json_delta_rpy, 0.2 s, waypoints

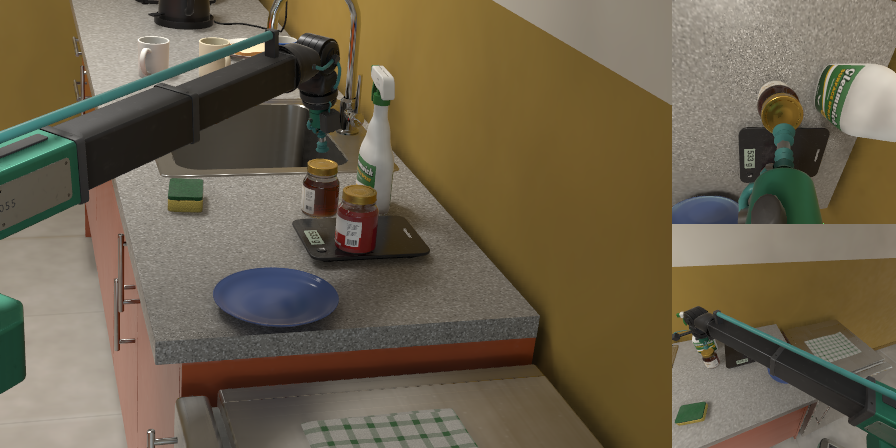R 130 973 130, 2 21 -98, 40 89 20, 0. Camera 1084 -751 831, -43 81 -40, 87 49 7

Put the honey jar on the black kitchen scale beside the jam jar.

{"arm": {"position": {"x": 1.9, "y": 6.8, "z": -20.0}, "rotation": {"roll": -8.5, "pitch": 0.7, "yaw": -0.1}}}
